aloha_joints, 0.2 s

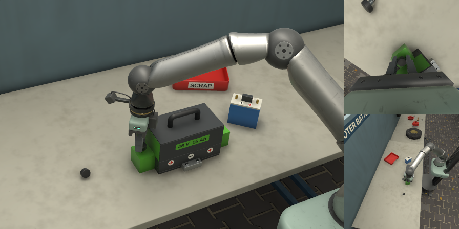R joints -26 48 34 76 -27 64 9, 472 449 922, 0 1 -100, 81 -58 0, 24. Torso joints 493. Camera -519 916 1918, 68 -39 -63, -45 -89 6
[-0.462, 0.839, 0.586, 1.325, -0.478, 1.110, 0.150, 0.22, 0.493]

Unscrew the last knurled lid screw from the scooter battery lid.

[-0.400, 0.872, 0.709, 1.332, -0.578, 1.138, -0.291, 0.17, 0.493]
